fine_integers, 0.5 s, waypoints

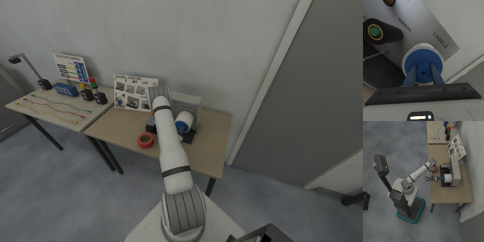R 439 -376 135, 41 -91 1, -58 -26 77, 37. Base. Head -46 44. Camera -19 91 842, 50 -52 -70, -72 -69 0
43918,-37627,13481,16181,-2219,8665,3689,0,0,0,-8044,7694

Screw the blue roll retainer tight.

43130,-36484,13541,16192,-2363,8651,4737,-22,0,0,-8044,7694
